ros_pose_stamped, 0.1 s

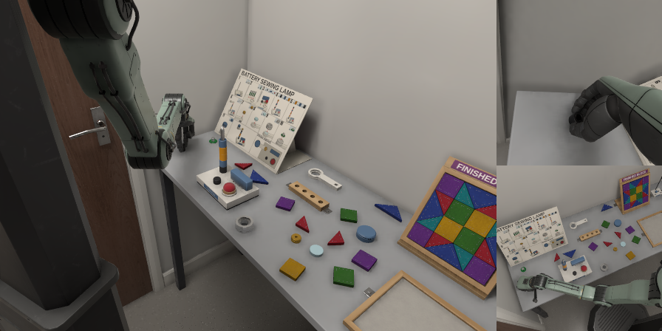R 645 325 24, 0 0 -100, 89 45 0, 20, tips 19 34 149, 32 72 150, 8 75 150, -14 49 79. Base. Camera -281 -465 704, 74 39 -54, 47 -88 2
pose: {position: {x: 0.6447, y: 0.3253, z: 0.0243}, orientation: {x: -0.523, y: -0.852, z: -0.001, w: 0.001}}
gripper: {position: 0.0203}
thumb: {thumb_x: 0.0190, thumb_y: 0.0340, thumb_z: 0.1489}
index: {index_x: 0.0315, index_y: 0.0718, index_z: 0.1503}
middle: {middle_x: 0.0084, middle_y: 0.0749, middle_z: 0.1496}
ring: {ring_x: -0.0137, ring_y: 0.0488, ring_z: 0.0795}
base: {forward: 0.0000, left: 0.0000, turn_left: 0.000}

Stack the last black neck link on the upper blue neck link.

pose: {position: {x: 0.6446, y: 0.3252, z: 0.0242}, orientation: {x: -0.523, y: -0.852, z: -0.001, w: 0.001}}
gripper: {position: 0.0193}
thumb: {thumb_x: 0.0194, thumb_y: 0.0329, thumb_z: 0.1487}
index: {index_x: 0.0311, index_y: 0.0718, index_z: 0.1504}
middle: {middle_x: 0.0084, middle_y: 0.0699, middle_z: 0.1496}
ring: {ring_x: -0.0136, ring_y: 0.0490, ring_z: 0.0790}
